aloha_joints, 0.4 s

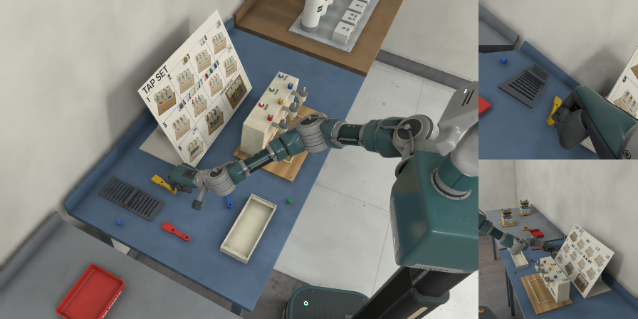R joints 43 33 -66 68 -7 -49 87, 691 -239 827, 33 -12 -94, 88 -33 35, 0, tips 21 44 80, 17 50 125, 6 44 75, -10 40 66, -22 39 60. Torso joints 798. Base. Camera 468 510 2042, 1 -60 -80, -99 -11 7
[0.746, 0.584, -1.157, 1.185, -0.120, -0.853, 1.522, 0.00, 0.021, 0.044, 0.080, 0.017, 0.050, 0.125, 0.006, 0.044, 0.075, -0.010, 0.040, 0.066, -0.022, 0.039, 0.060, 0.798, 0.000, 0.000, 0.000]

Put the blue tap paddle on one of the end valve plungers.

[0.699, 0.609, -1.151, 1.297, -0.146, -0.930, 1.540, 0.00, 0.021, 0.044, 0.080, 0.018, 0.045, 0.123, 0.006, 0.043, 0.075, -0.010, 0.040, 0.066, -0.022, 0.039, 0.060, 0.798, 0.000, 0.000, 0.000]
